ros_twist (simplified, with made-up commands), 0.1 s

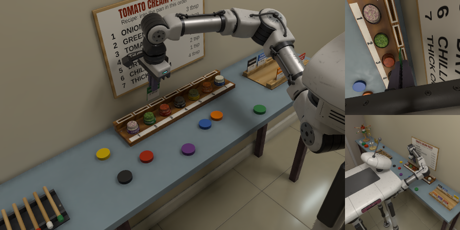R 724 212 845, 25 -1 -97, 97 0 25, 3. Base. Camera 16 618 1379, 65 -43 -63, -61 -79 -8

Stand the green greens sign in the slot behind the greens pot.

twist: {linear: {x: 0.004, y: 0.127, z: -0.038}, angular: {x: 0.00, y: 0.00, z: 0.00}}
gripper: {position: 0.006}
cmd_vel: {linear: {x: 0.000, y: 0.000}, angular: {z: 0.00}}
